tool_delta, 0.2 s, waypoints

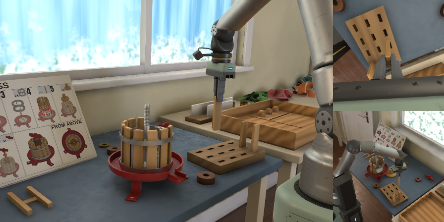R 185 224 1147, 0 100 0, -41 0 91, 9. Base. Camera 434, 1 23 97, 100 -3 0

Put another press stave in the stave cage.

R554490478501501515491 B500500500
